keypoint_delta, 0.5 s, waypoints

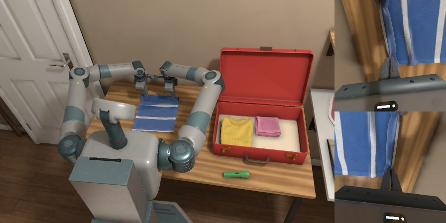R -102 1247 1341, 4 98 18, 18 -18 97, 5. L -282 1247 1372, 2 98 17, -17 18 -97, 4. Base. Camera 2050, -8 72 69, 99 11 0

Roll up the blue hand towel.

R490514442514481575512471562 L490514443515480578513470565 B500500500
